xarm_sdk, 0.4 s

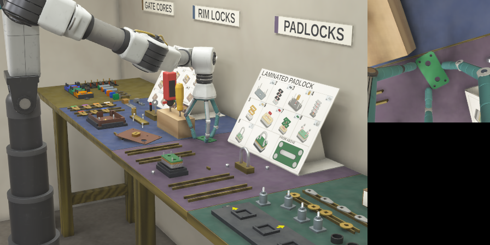R 639 110 12, 0 0 -100, 76 -65 0, 59, tips 0 -35 200, 31 18 200, -32 18 200. Base. Camera -130 -1791 628, 33 91 -26, 94 -34 -1
arm.set_servo_cartesian([639.2, 110.0, 12.0, -179.7, -0.1, 49.7])
arm.set_gripper_position(285)
arm.move_thumb(0.0, -34.5, 199.7)
arm.move_index(31.4, 17.5, 199.7)
arm.move_middle(-31.9, 18.0, 199.6)
base.move(0.0, 0.0, 0.0)

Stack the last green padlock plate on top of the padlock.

arm.set_servo_cartesian([639.0, 109.9, 10.0, -179.6, -0.1, 49.7])
arm.set_gripper_position(144)
arm.move_thumb(0.0, -26.4, 197.7)
arm.move_index(19.3, 11.2, 197.7)
arm.move_middle(-21.1, 12.1, 197.4)
base.move(-0.1, 0.0, 0.0)
